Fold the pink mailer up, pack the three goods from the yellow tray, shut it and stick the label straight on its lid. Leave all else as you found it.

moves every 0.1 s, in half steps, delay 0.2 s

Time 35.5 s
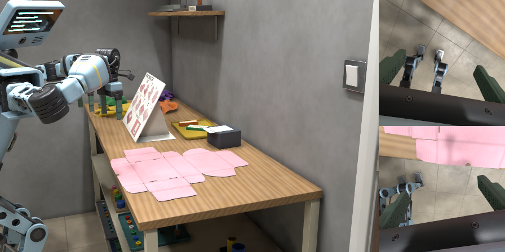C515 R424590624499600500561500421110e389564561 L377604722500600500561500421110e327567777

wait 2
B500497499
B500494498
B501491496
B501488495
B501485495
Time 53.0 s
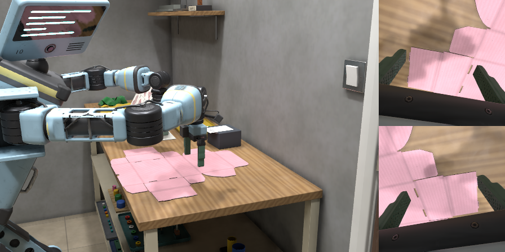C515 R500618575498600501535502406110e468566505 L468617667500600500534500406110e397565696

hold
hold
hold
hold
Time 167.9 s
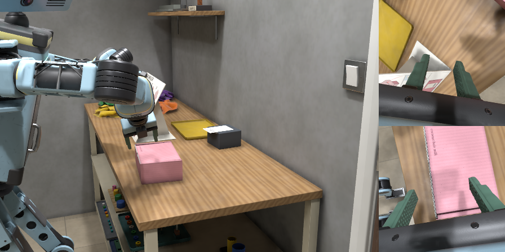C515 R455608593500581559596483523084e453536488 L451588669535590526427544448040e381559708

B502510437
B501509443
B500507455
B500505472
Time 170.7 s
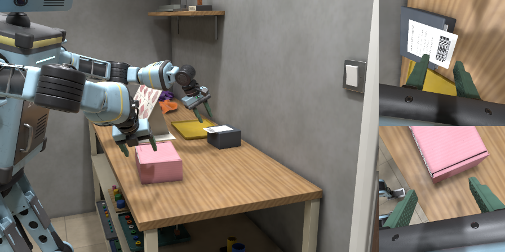C515 R456608571517581557598483496084e427536470 L517607680540590517417544466040e421561694

L509540505
L505522502
L505510502
L511504504
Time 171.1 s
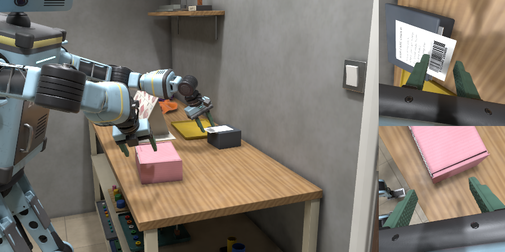C515 R456608571517581557598483496084e427536470 L519619681540590516417543466040e422565690

L513500505
L512492503
L508484503
L508482503
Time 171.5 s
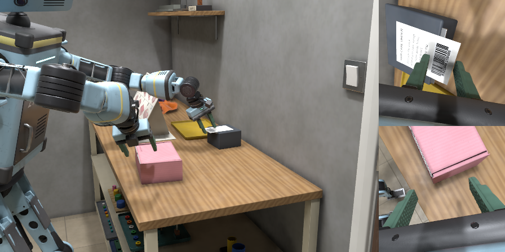C515 R456608571517581557598483496084e427536470 L521619682540590517417543466040e424565688

L511482504
L505488502
L500492500
L500494500
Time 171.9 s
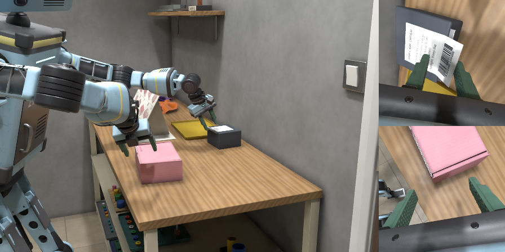C515 R456608571517581557598483496084e427536470 L523616683540590517417544466040e425563688

hold
hold
L500502500500500500480
hold
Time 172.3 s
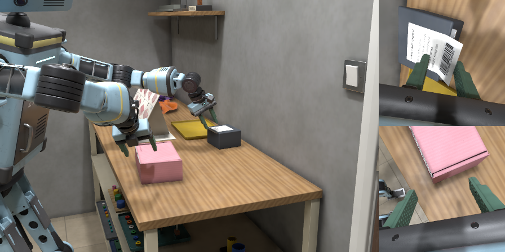C515 R456608571517581557598483496084e427536470 L523615683540590517417544466040e425563688

hold
hold
hold
hold
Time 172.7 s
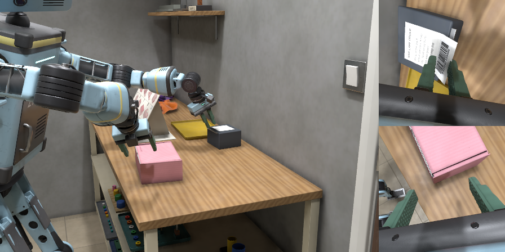C515 R456608571517581557598483496084e427536470 L523615683540590517417544466020e425563688

L500500500500502500480
L500500500
L500500500500500500500
hold
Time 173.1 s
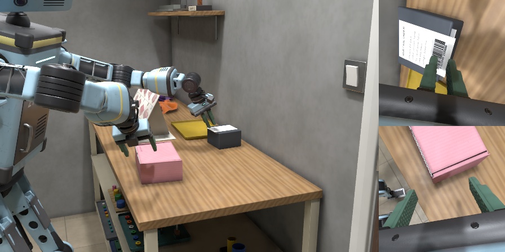C515 R456608571517581557598483496084e427536470 L523615683540590516416544467009e425563688

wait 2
L502490499
L505474502e504482505
L511450504
L514430507
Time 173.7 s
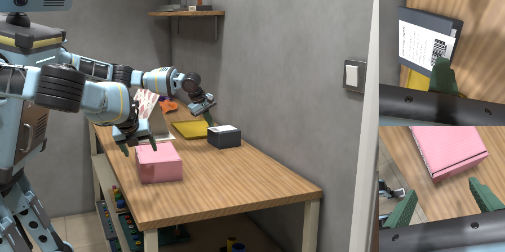C515 R456608571517581557598483496084e427536470 L523615683540590516416544467000e425563688

L511414504
L499404498
L492422497
L493462499
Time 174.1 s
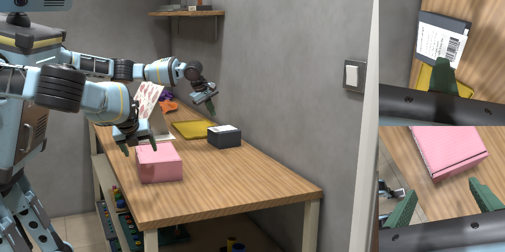C515 R456608571517581557598483496084e427536470 L525603684540590516416544467000e427556688

L497494499
hold
hold
L497524499506500484526
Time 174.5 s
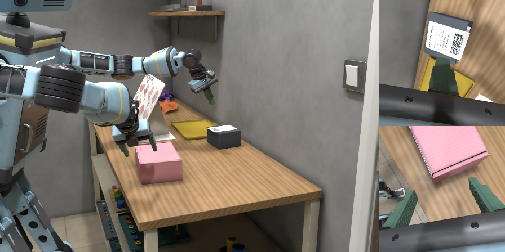C515 R456608571517581557598483496084e427536470 L524590683540590516416544467000e427552690

L493550499511498471540
L489564500514498466540
L493558499515500463540
L492558497515500465540
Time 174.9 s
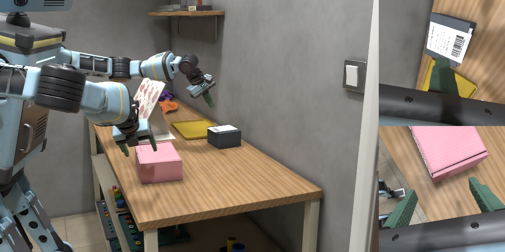C515 R456608571517581557598483496084e427536470 L523596683549585521422553468000e423557694

L492562497512500468540
L504574500506502480540
L517586508503502492540e503532477
L524580509501500497534e514524468
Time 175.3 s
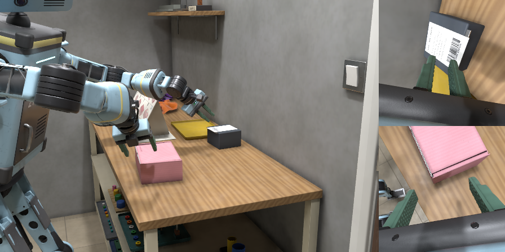C515 R456608571517581557598483496084e427536470 L521608682568567529438574474029e414566698

L521560508500500500500
L513532505
L503510503
hold
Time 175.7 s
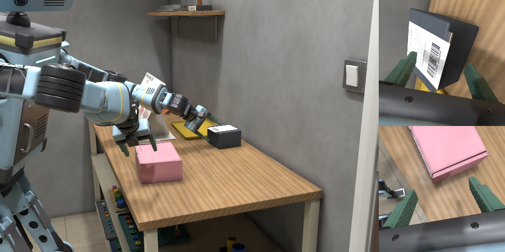C515 R456608571517581557598483496084e427536470 L526624684571564529441577475078e416572693

hold
L500500500500500500497
hold
hold
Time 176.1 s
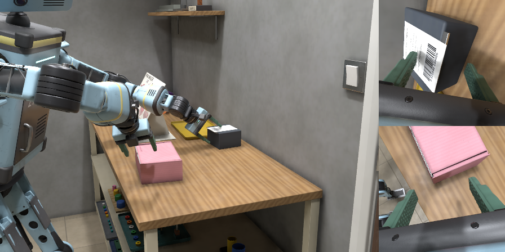C515 R456608571517581557598483496084e427536470 L526625684571564529441577476078e416572692

L500500500500500500497
hold
L500500500500500500497
hold
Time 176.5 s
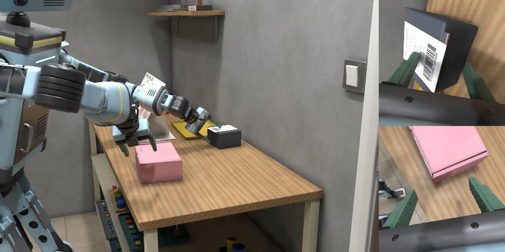C515 R456608571517581557598483496084e427536470 L526625684571564529441577476072e416572692

L500500500500500500497
hold
L500500500500500500497
hold
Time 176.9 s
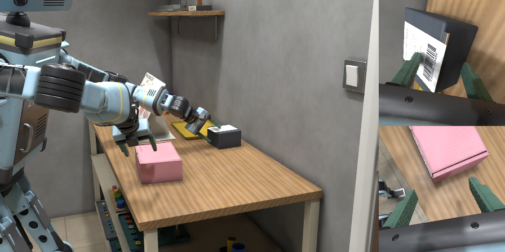C515 R456608571517581557598483496084e427536470 L526625684571564529441577476066e416572692

L500500500500500500497
hold
L500502500500500500497
hold
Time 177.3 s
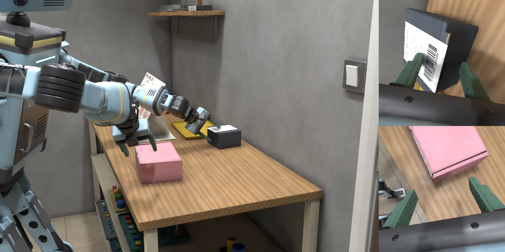C515 R456608571517581557598483496084e427536470 L526625684571564529441577476060e416572692

hold
hold
hold
hold
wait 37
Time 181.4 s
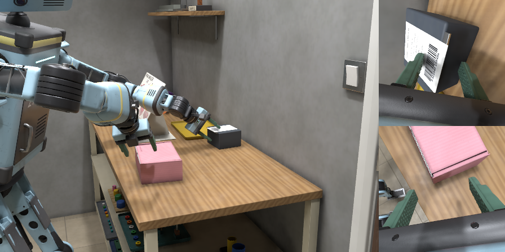C515 R456608571517581557598483496084e427536470 L526625684572564529441577476057e416572692

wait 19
L498504501
L490504498
L482504495
L479504492
L479504492
L478504490
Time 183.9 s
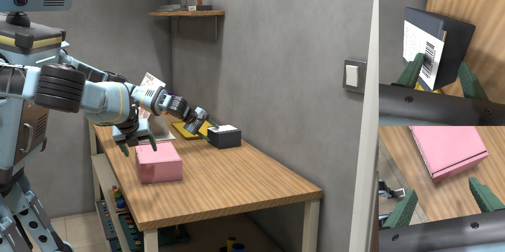C515 R456608571517581557598483496084e427536470 L524625684572564529441577476057e415573693

L479502492
L487502495
hold
hold
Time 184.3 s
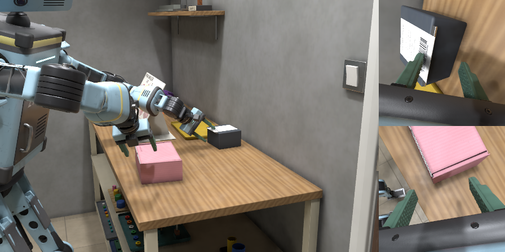C515 R456608571517581557598483496084e427536470 L520625682572564529441577476057e413573696

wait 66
L497492499
L495482498502500499490
L497476499507500486500
L499480498511500471485
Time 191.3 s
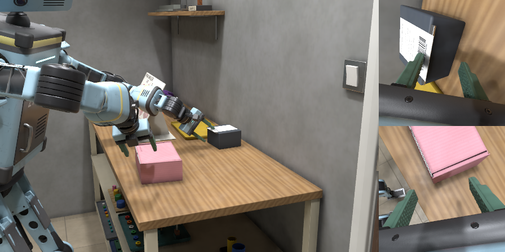C515 R456608571517581557598483496084e427536470 L519625682571564529441577476057e412573696

L499486498513500464500
L500486500515500463490
L500486500515500463500
L499488498514500466500
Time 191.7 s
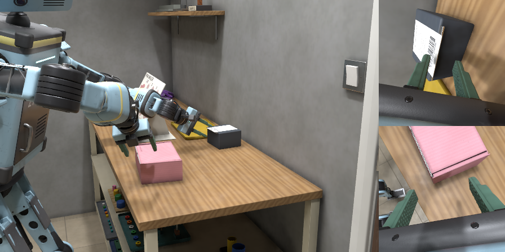C515 R456608571517581557598483496084e427536470 L519621681579552532452585481038e408576697

L499492498508500479500
hold
hold
hold
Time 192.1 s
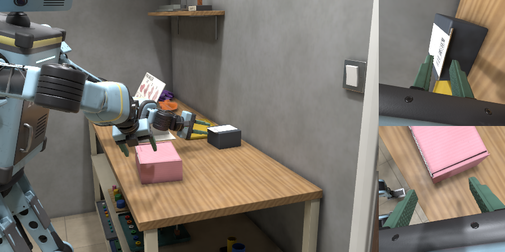C515 R456608571517581557598483496084e427536470 L519618681589528536474596489028e405581696

L498500512
L496496526
L494496531
L495496528
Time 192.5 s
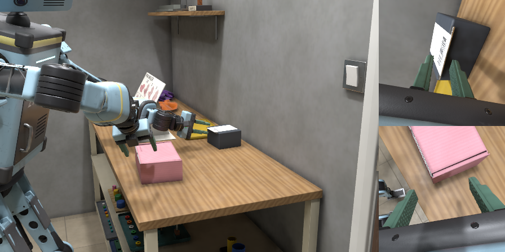C515 R456608571517581557598483496084e427536470 L519617683589526536476596490028e405581696

L498498516
hold
hold
hold
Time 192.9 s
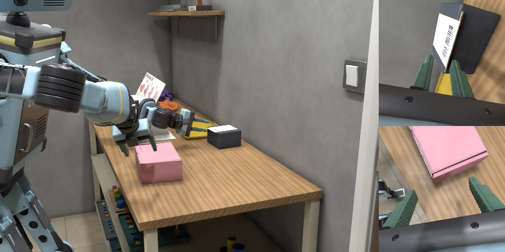C515 R456608571517581557598483496084e427536470 L518617687589526536476596490028e403579699

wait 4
L503500503
L506500504
L508498503
L510498502
hold
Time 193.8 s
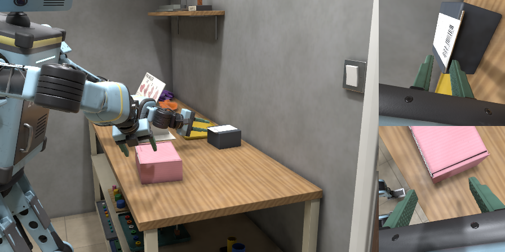C515 R456608571517581557598483496084e427536470 L519617688589526537476596490028e403579699

hold
hold
L503500501
L505502502
hold
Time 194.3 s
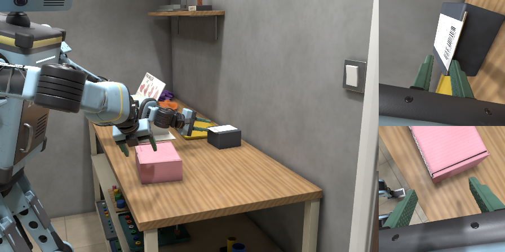C515 R456608571517581557598483496084e427536470 L520616688589526536476596490028e404579698

hold
hold
L502498499
L500496500
L500494500
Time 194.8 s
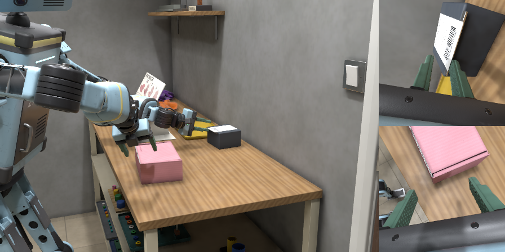C515 R456608571517581557598483496084e427536470 L520617689589526537476596490028e404579698

L500492500
hold
hold
L501502502
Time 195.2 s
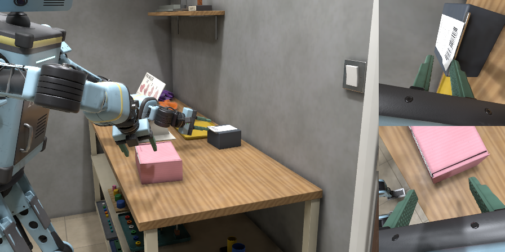C515 R456608571517581557598483496084e427536470 L520615688589526536476596490028e404579698

Le505496502
hold
hold
L501494502
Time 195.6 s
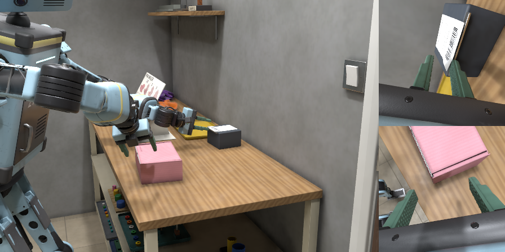C515 R456608571517581557598483496084e427536470 L520615689589526536476596490028e405578699

L501492506
L501490508
L502490510
L503492507
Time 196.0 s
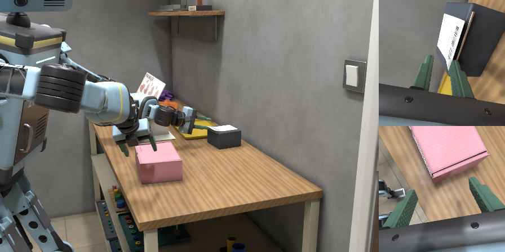C515 R456608571517581557598483496084e427536470 L520614689589526536476596490028e405578699

hold
hold
hold
hold
